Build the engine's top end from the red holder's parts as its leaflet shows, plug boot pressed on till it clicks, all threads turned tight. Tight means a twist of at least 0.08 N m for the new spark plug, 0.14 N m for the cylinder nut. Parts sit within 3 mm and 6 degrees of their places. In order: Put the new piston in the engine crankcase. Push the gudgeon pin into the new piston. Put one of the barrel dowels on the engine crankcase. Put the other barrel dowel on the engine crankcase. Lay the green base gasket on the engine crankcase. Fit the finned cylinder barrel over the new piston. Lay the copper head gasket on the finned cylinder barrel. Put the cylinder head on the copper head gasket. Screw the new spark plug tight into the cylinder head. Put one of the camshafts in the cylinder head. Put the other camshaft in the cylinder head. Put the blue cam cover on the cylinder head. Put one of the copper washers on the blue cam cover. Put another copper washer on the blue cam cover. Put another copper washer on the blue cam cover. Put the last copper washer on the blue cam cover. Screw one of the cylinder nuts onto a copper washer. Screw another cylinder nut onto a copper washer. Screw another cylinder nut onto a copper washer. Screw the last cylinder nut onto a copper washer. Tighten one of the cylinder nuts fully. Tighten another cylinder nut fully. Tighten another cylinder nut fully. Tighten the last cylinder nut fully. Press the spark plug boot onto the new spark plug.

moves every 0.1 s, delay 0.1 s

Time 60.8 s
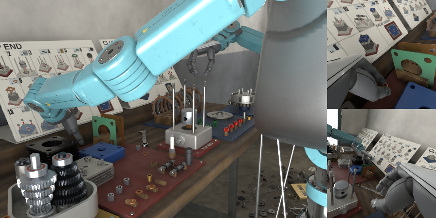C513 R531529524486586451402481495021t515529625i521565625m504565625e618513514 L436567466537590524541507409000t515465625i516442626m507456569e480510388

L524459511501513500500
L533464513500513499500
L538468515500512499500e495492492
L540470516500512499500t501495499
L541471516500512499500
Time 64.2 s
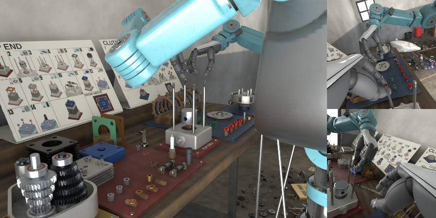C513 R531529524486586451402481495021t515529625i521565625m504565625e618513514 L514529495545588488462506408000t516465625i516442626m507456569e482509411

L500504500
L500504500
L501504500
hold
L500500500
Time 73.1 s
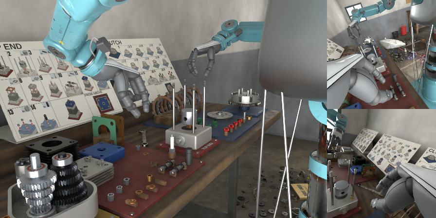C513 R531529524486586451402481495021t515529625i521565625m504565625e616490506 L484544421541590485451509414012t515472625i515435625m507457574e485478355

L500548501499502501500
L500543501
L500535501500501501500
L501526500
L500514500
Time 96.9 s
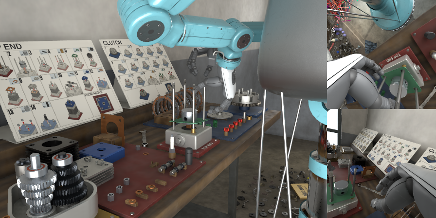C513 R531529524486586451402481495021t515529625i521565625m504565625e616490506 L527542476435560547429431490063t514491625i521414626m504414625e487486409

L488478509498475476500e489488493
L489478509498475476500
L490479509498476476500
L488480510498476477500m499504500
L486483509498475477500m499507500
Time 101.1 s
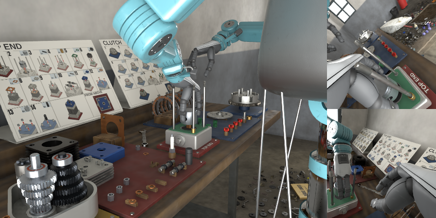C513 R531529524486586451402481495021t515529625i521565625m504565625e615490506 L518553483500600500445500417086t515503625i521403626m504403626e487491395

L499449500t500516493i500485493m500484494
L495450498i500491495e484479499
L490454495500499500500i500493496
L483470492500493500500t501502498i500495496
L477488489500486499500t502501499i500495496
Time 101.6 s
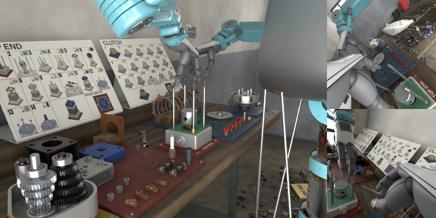C513 R531529524486586451402481495021t515529625i521565625m504565625e615490506 L515527481500600500446500416096t515522618i521389622m504384620e480481392

L471502486500482499500t502501500i500495497
L466509484500482500500t501500500i500497497
L464512483499482500500i500497497
L463513483499482500500t498499500i500497497
L463514482500482500500i500497497
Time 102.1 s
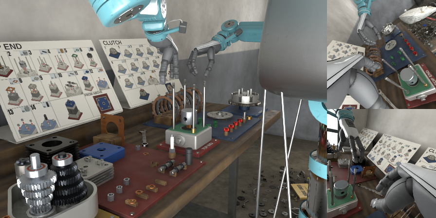C513 R531529524486586451402481495021t515529625i521565625m504565625e616490506 L498530473500600500477500403096t517522618i521389622m504384620e478478378

L463514482500482501500i500495497
L463514482500482501500
L463513483500482500500
L464513483500482500500i501497497
L464513483500482500500i501497497
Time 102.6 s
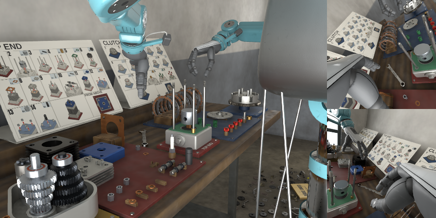C513 R531529524486586451402481495021t515529625i521565625m504565625e616490506 L478537464501600500510500401096t515521618i521388621m504384620e479475368

L464514482500482500500i500497497
L463514482500482501500i500497497
L463513483500482501500i500497497
L463513483500482500500i500497497
L464513483500482500500i500495497
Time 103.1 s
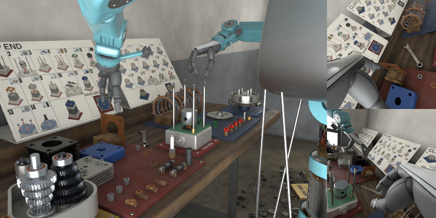C513 R531529524486586451402481495021t515529625i521565625m504565625e616490506 L458544454500600500543500410096t515521618i521389622m504384620e480475363

L464513483500482501500
L464513483500482501500e501503501
L464513483499482500500i501497497
L464513483499483500500i501497497
L465512484500483501500i500497497
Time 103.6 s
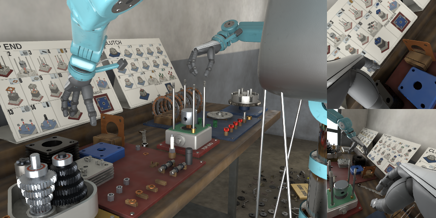C513 R531529524486586451402481495021t515529625i521565625m504565625e616490506 L438551445501600500571499429096t515521618i521388622m504384620e481477365

L471510486500485501500i500497497
L478508489500489500500i500497497
L488505494500494500500i500497497
Li500495497
hold
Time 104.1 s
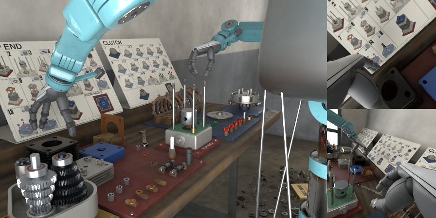C513 R531529524486586451402481495021t515529625i521565625m504565625e616490507 L426556439501600500583499445096t515521618i521389622m504384620e481480367

L500500500i501495497
L500502500i501497497
L500512500i500497497
L500523500i500497497
L500526500i500497497
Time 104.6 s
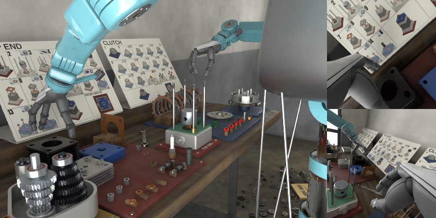C513 R531529524486586451402481495021t515529625i521565625m504565625e616490506 L426559439501600500583500445096t515521618i521388622m504384620e483483369

L500522500i500497497
L500513500i500497497
Li500496497
Li501497496
Li501496495
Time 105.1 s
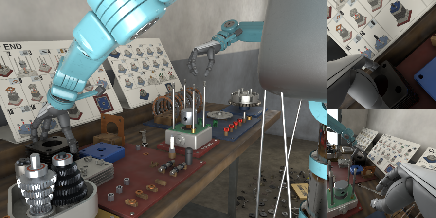C513 R531529524486586451402481495021t515529625i521565625m504565625e616490506 L426566439500600500583500445096t515521618i521387621m504384620e484486372

hold
Li500499499
L499499500
Li500501502
L499499500
L499499500500499500500
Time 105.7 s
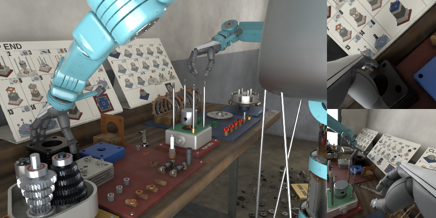C513 R531529524486586451402481495021t515529625i521565625m504565625e616490506 L426567439500600500583500445096t515521618i521385618m504384620e484486372

hold
hold
Lt499503500m500517505
Lt500493504m500524504
Lt501484507m500522505
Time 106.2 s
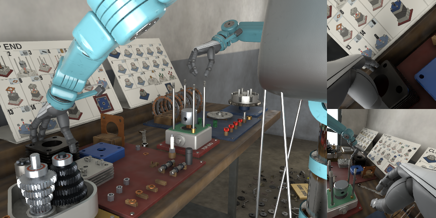C513 R531529524486586451402481495021t515529625i521565625m504565625e616490506 L426566439500600500584500445096t515523618i521385619m504392623e484486372

Lt503478506m500498502
Lt504470506
Lt504467503m501510500
Lt503464502m501522500
Lt501470501m501526500
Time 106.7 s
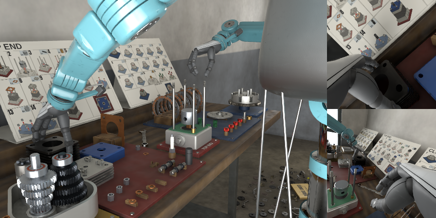C513 R531529524486586451402481495021t515529625i521565625m504565625e616490506 L427566438501600500584499445096t519500626i521385619m504393625e484486372

Lt499472500
hold
Lt497474500
L500501501m502527500
L501499501
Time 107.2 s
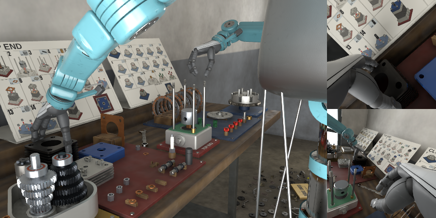C513 R531529524486586451402481495021t515529625i521565625m504565625e616490506 L426566439501600500584499445095t520499626i521385619m503392625e484486372

L503489502
L506477504
L515465509
L527458513
L535459517
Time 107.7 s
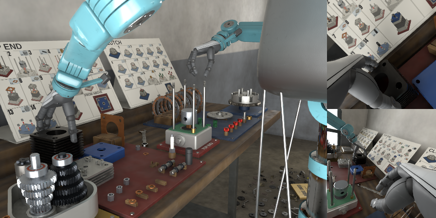C513 R531529524486586451402482495021t515529625i521565625m504565625e616490507 L433555442501600500584499445095t519498626i521385619m503391625e483482366

L538462519
L539464520e497495499
L540464520e497497503
L540464520e498500507
L540465520e498503511
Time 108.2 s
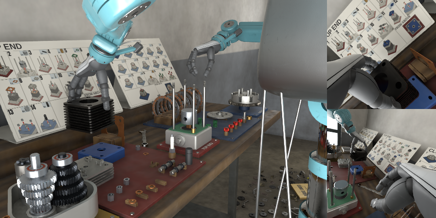C513 R531529524486586451402482495021t515529625i521565625m504565625e616490507 L454537452500600500584500446095t519498626i521385619m503391625e482480366

L540466519e499505515
L540466519500501500500e500507520
L540465520e500509525
L540465520e501510531
L540466519e502510536
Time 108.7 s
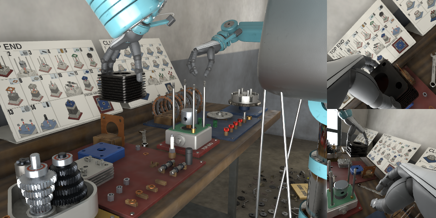C513 R531529524486586451402482495021t515529625i521565625m504565625e615490506 L475520463500600500584500445095t519498626i521385619m503391625e482485378

L541467519e504509540
L543471520e507509545
L545476522e511509549
L547489522e516511546
L548499523e511500543
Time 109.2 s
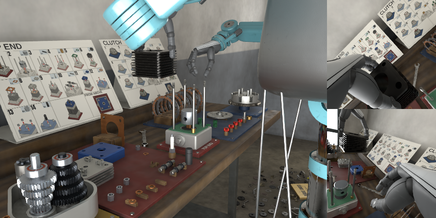C513 R531529524486586451402482495021t515529625i521565625m504565625e616490507 L499509474500600500583500445095t519498626i521385619m503391625e487490401

L545507521e503487538
L539509518e501483534
L532509514e503488528
L524506510e505492522
L513501506e503495512
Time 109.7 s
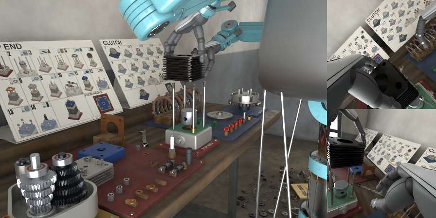C513 R531530524486586451402482495021t515529625i521565625m504565625e616490507 L518514483500600500583500445095t519498626i521385619m503391625e490484418

Le501497504
hold
hold
hold
L502498498499503501500
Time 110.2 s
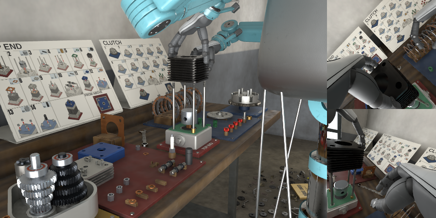C513 R531529524486586451402482495021t515529625i521565625m504565625e615490506 L519514484501600500583499445095t519498626i521385619m503391625e490484419

L502499497499505501500
L501500497499504501500
L501501499
L501501500
L500501500
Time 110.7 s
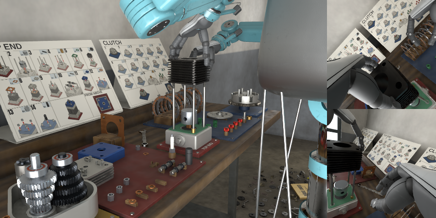C513 R531529524486586451402481495021t515529625i521565625m504565625e615490506 L520516483500600498580499441095t519498626i521385619m503391625e490484418

hold
L500498499
hold
hold
L500503500
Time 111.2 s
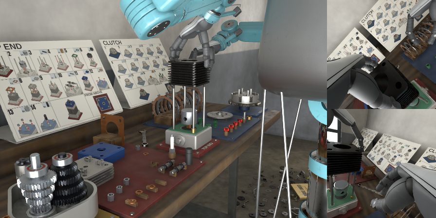C513 R531529524486586451402481495021t515529625i521565625m504565625e615490506 L520517482500600498581499441095t519498626i521385619m503391625e490485417

L500510500
L500516500
L501518500
L501520500e501505495
L501521499e501505495
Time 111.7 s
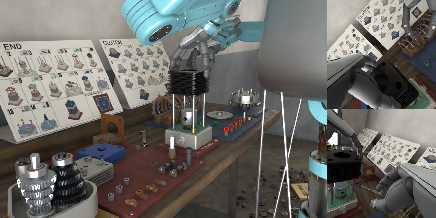C513 R531529524486586451402481495021t515529625i521565625m504565625e615490506 L520527483500600498581499441095t519498626i521385619m503391625e491488415

L500521500e502506495
L500521500e503507495
L500521500e503507495
L501521500e504506496
L501521500e504506496
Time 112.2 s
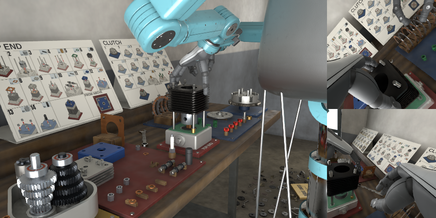C513 R531529524486586451402482495021t515529625i521565625m504565625e616490507 L520541483500600498581499441095t519498626i521385619m503391625e493492412

L500520500e504506497
L501518499e504505497
L500515500e504504498
L500511500e503503499
L501508499e502503499
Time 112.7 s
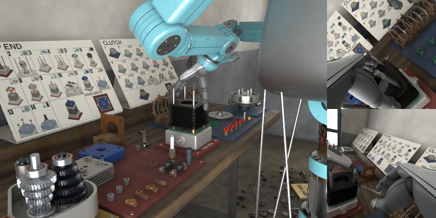C513 R531529524486586451402481495021t515529625i521565625m504565625e616490506 L520551483500600498581499441095t519498626i521385619m503391625e495495410

L500503500e501501500
hold
L500497500
hold
L500500500t498481501m501521501
Lt499494501m501507501
L501499499t500501500i500499500m500499500
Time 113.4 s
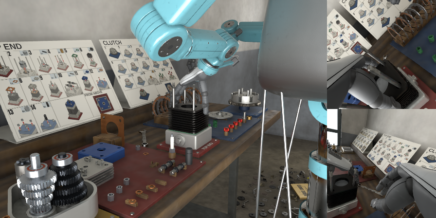C513 R531529524486586451402481495021t515529625i521565625m504565625e616490506 L520553483500600498581499441096t519499626i521385619m503391625e496495410

Lt500501500i500498499m500499499
Lt500501500i500498498m500499499
Lt500502500i500497497m500498498
L500500500t500506498i500494495m500495496
Lt498517494i500489492m501489492
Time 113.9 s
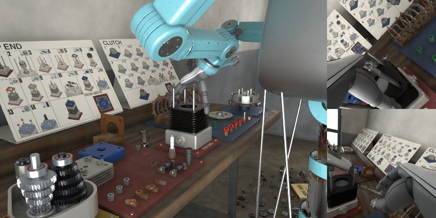C513 R531529524486586451402481495021t515529625i521565625m504565625e616490506 L520553483499600499581500441096t519503626i521381616m503387622e496495410

Lt496522491i500491493
Lt498519491i500496496m501495496
Lt497511494i500501501m501500500
Lt497504497i500503503m500501501
Lt499502499i500504504m500501501
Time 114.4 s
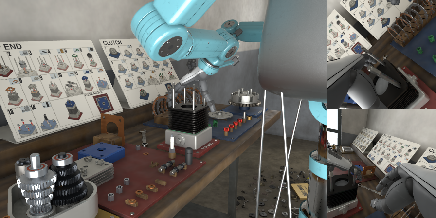C513 R531529524486586451402481495021t515529625i521565625m504565625e616490506 L520553483499600498581500441096t515525616i521374611m504379616e496495410

L500499500t500501499i500505503
L500498500i500505503
L500493500i500503502
L500487500
L500483500
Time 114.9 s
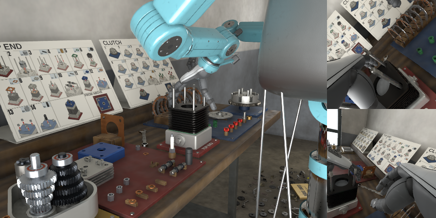C513 R531529524486586451402481495021t515529625i521565625m504565625e616490506 L520549483499600499581500441096t515526615i521380615m504380617e495494411

L500483499
L499489499
hold
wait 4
L501501500
hold
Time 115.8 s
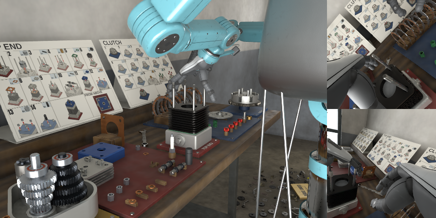C513 R531529524486586451402481495021t515529625i521565625m504565625e616490506 L520545482499600498581500441096t515526615i521380615m504380617e494493411

hold
hold
L495488501t500496502i500505504m500506504e493493501
L490476501t500489506i500511507m500512507e488488501
L486465501t500489507i500512508m500513508e486485500
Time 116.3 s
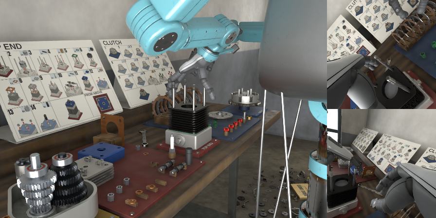C513 R531529524486586451402481495021t515529625i521565625m504565625e616490507 L518540483499600499581500441096t515523617i521384619m504385620e492491411

L482459500t500491505i500513507m500512505e484482500
L477456500i500513504m500512502e482479498
L473460501500502501500t500494502i500513502m500512500e482478495
L471476501500512505500t500490502i500509500m500512500
L469494501500522510500t500491502i500510500m500513500
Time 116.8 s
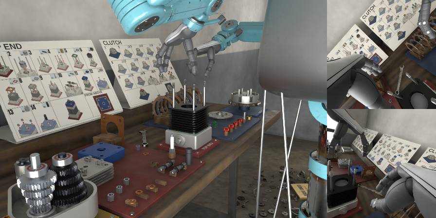C513 R531529524486586451402481495021t515529625i521565625m504565625e616490507 L505520483496600499576502435091t515510623i521405625m504404625e482480408

L467510500500528513500t500493501i500512500m500513500
L466520500500531513500t500493500i500513500m500512500
L465525500500532514500t500489500i500512500m500512500
L464526500501532514500t500488500i500512500m500512500
L464527499501532514500t500488500i500512500m500512500e493487474
